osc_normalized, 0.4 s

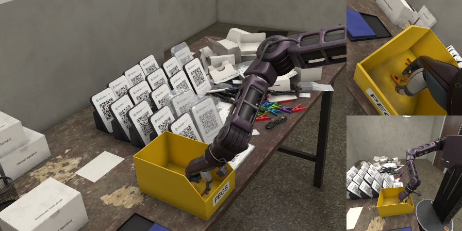R 471 127 787, 0 0 -100, 96 26 0, 19, tips 13 18 104, 13 62 105, 6 37 62, -8 34 55, -18 33 49. Camera -38 801 1521, 56 -66 -50, -80 -60 -10

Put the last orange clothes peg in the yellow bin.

[0.001, -0.003, 0.471, 0.000, 0.000, 0.000, -0.01, 0.000, -0.072, 0.000, 0.000, 0.070, 0.000, 0.000, 0.000, 0.000, 0.000, 0.000, 0.000, 0.005, -0.006, 0.006]
